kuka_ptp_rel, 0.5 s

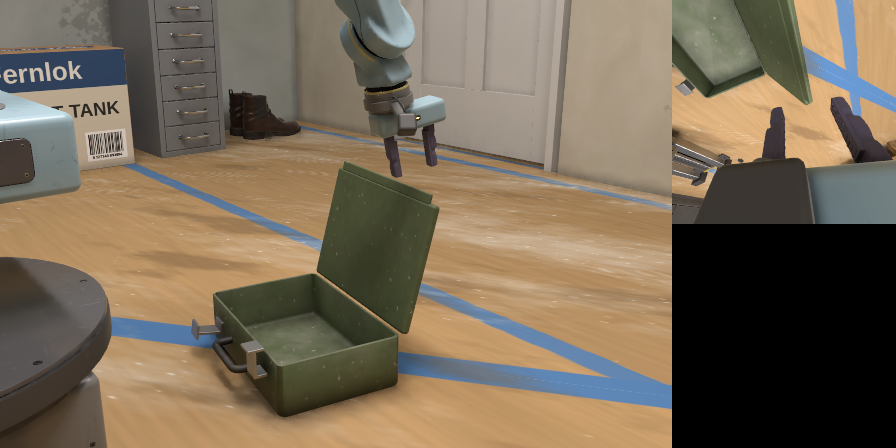R joints 10 62 7 91 -31 20 -62, 651 -61 332, 19 -4 -98, 94 -27 19, 47. Torso joints 125. Camera -33 -802 559, 58 76 -30, 79 -61 -1

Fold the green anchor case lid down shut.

PTP_REL {A1 -0.39, A2 1.89, A3 0.41, A4 -1.29, A5 -1.51, A6 -1.00, A7 -1.89}
